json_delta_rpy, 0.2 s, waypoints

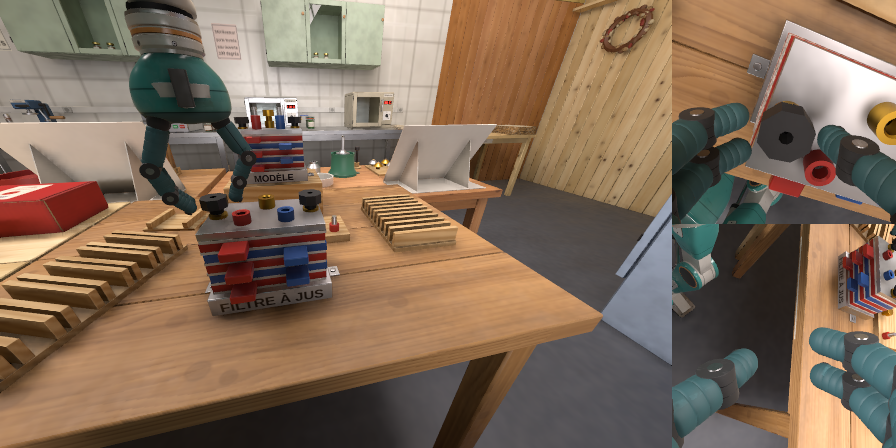R 296 -224 282, -10 73 -68, 55 61 57, 30, tips 0 -24 145, 12 23 147, -12 23 146. L 361 318 156, 1 -1 -100, 85 -53 1, 39, tips 0 28 145, 12 -28 147, -12 -27 147. Base. Head 28 27. Camera 189 43 253, 79 42 -45, 47 -88 0

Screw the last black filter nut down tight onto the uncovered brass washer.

{"right": {"position": {"x": 0.0, "y": 0.3, "z": -0.8}, "rotation": {"roll": 0.0, "pitch": 0.1, "yaw": 0.0}, "thumb": {"thumb_x": 0.0, "thumb_y": 0.4, "thumb_z": -0.1}, "index": {"index_x": 0.0, "index_y": 0.1, "index_z": -0.1}, "middle": {"middle_x": 0.0, "middle_y": 0.1, "middle_z": -0.1}}, "left": {"position": {"x": 0.6, "y": 0.4, "z": -0.9}, "rotation": {"roll": 0.0, "pitch": 0.2, "yaw": 27.5}, "thumb": {"thumb_x": 0.0, "thumb_y": -0.8, "thumb_z": 0.0}, "index": {"index_x": 0.0, "index_y": -0.6, "index_z": -0.1}, "middle": {"middle_x": 0.0, "middle_y": 0.6, "middle_z": 0.0}}, "head": {"pan": -0.1, "tilt": -0.2}}
